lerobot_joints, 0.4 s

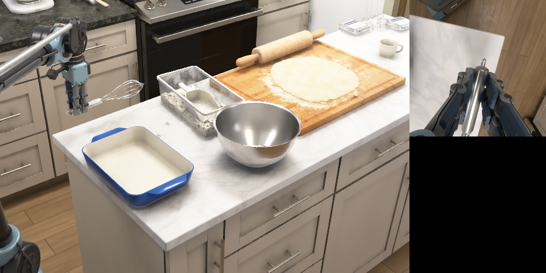R joints 7 -5 94 1 91 37, 746 -55 95, -2 1 -100, 70 72 -1, 20. Camera -743 -671 1005, 83 12 -55, 14 -99 1
{"j1.pos": 6.7, "j2.pos": -5.5, "j3.pos": 93.7, "j4.pos": 0.5, "j5.pos": 90.6, "j6.pos": 37.5, "grip.pos": 16}

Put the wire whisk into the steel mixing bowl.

{"j1.pos": 10.0, "j2.pos": -3.3, "j3.pos": 82.2, "j4.pos": 3.1, "j5.pos": 92.6, "j6.pos": 43.4, "grip.pos": 1}
